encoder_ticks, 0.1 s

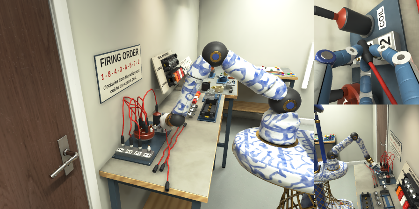R joints -12 51 -4 110 -103 50 -20, 610 -108 83, 51 -70 -51, -27 43 -86, 10, tips 0 -15 146, 11 6 148, -11 4 146. Torso joints 579. Base. Camera 272 894 623, 32 -87 -37, -94 -34 -3
1909,2626,2004,3294,875,2615,1823,10,0,-15,146,11,6,148,-11,4,146,579,0,0,2048

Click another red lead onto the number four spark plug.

1965,2548,2030,3299,945,2509,1744,34,0,15,126,-27,-15,111,26,-14,113,579,0,0,2048
